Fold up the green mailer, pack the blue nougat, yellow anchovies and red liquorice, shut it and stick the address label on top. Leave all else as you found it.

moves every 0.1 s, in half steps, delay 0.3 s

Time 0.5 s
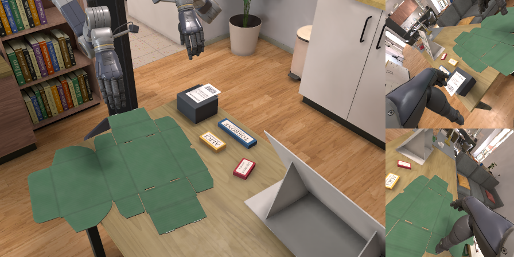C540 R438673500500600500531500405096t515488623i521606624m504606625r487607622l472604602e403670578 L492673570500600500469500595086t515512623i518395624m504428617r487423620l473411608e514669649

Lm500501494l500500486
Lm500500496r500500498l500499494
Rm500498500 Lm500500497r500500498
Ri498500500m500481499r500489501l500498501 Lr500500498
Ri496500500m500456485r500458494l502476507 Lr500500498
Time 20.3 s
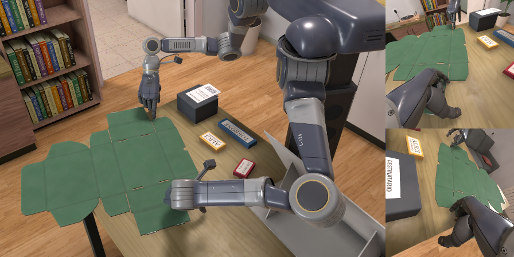C540 R461721543502599513487513402048t515503624i516589625m506544574r490540566l479539560e533677581 L495721428539590518566487426048t515497624i516412626m506456574r490460566l479461560e557645369

R500504500501516498500 L441502487499514502500i497494499
R502504501502510501500i499505499 L464500494i497493499
Ri499505499 L487500500498502499500
hold
Ri499505499 Li498493499
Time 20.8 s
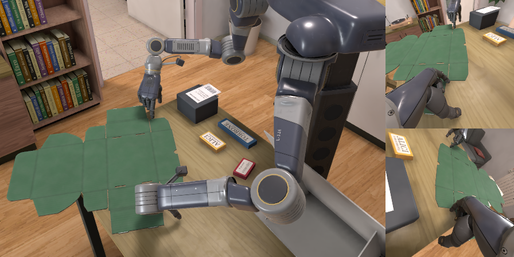C540 R461721543504599512473513405048t515503624i515589626m506544574r490540566l479539560e536679578 L479721424540591513555487418048t515497624i516411625m506456574r490460566l479461560e539646373

R500500500 L500498500
R499482504i499505500 L500480497i499493499
R497466503500500500500t500501499i500500496 L496464499499502502500
R492482478490500510500t501507493i502487484 L475470531497506510500i502501500
R485512449479498519500t501512484i502486483 L451486569495508519500i502504501e452496517
